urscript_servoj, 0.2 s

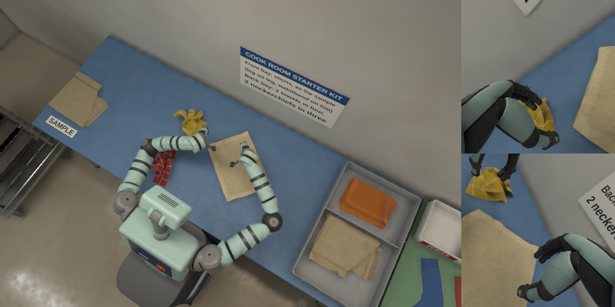R joints 97 54 -58 90 101 -81 47, 633 -85 134, 0 0 -100, 82 58 0, 49, tips 13 8 104, 18 70 105, 4 70 105. L joints 85 38 -38 100 111 -163 150, 601 124 133, 1 1 -100, -90 -43 -1, 49, tips 13 -8 104, 17 -70 105, 3 -70 105. Torso joints 136. Base. Camera 128 -360 1707, 28 20 -94, 52 -85 -2
servoj([1.6853, 0.9356, -1.0110, 1.5777, 1.7560, -1.4178, 0.8228]) # right
rq_move(100) # right
set_thumb([0.013, 0.008, 0.104]) # right
set_index([0.018, 0.070, 0.105]) # right
set_middle([0.004, 0.070, 0.105]) # right
servoj([1.4880, 0.6689, -0.6632, 1.7491, 1.9425, -2.8473, 2.6160]) # left
rq_move(100) # left
set_thumb([0.013, -0.008, 0.104]) # left
set_index([0.017, -0.070, 0.105]) # left
set_middle([0.003, -0.070, 0.105]) # left
set_torso([0.136])
set_base([0.000, 0.000, 0.0000])

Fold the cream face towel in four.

servoj([1.7730, 0.9725, -0.9935, 1.6076, 1.8221, -1.4855, 0.8671]) # right
set_thumb([0.013, 0.009, 0.104]) # right
servoj([1.6465, 0.7701, -0.7476, 1.7744, 2.1000, -2.8273, 2.6897]) # left
rq_move(99) # left
set_index([0.018, -0.070, 0.105]) # left
set_torso([0.112])
